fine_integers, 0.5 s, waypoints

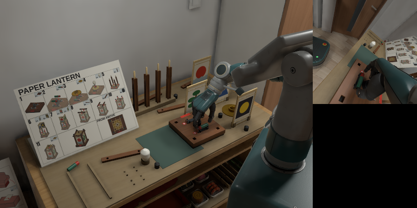R 397 -462 78, 0 1 -100, 43 91 1, 36, tips 15 12 125, 16 81 125, 6 43 72, -10 41 63, -22 39 57. Base. Camera 28 486 881, 43 -69 -58, -85 -53 0
39653,-46204,7814,-6834,-30635,-95,3583,1536,1152,12458,1552,8130,12548,604,4341,7186,-1013,4056,6313,-2166,3911,5741,0,0,0

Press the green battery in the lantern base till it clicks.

39620,-46245,8436,-6839,-30662,15,3059,1536,1655,12458,1552,7629,12548,605,4339,7368,-1017,3999,6577,-2108,3889,5944,0,0,0
